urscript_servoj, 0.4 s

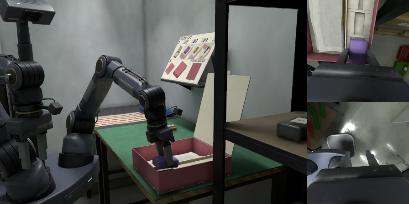R joints 25 -21 13 114 -15 82 -11, 256 -321 994, 0 0 -100, 0 -100 0, 51. L joints -38 48 -7 70 -24 71 82, 535 -20 903, 16 13 -98, 66 -75 0, 55. Torso joints 396. Base. Camera 755 -854 1262, -29 94 -18, 96 29 -3
servoj([0.4322, -0.3619, 0.2299, 1.9885, -0.2637, 1.4355, -0.1866]) # right
rq_move(138) # right
servoj([-0.6574, 0.8454, -0.1179, 1.2143, -0.4241, 1.2432, 1.4330]) # left
rq_move(129) # left
set_torso([0.396])
set_base([0.000, 0.000, 0.0000])

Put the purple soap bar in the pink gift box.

servoj([-0.6505, 0.8641, -0.1237, 1.2540, -0.4288, 1.1838, 1.4490]) # left
rq_move(144) # left
set_base([0.000, 0.000, -0.0003])
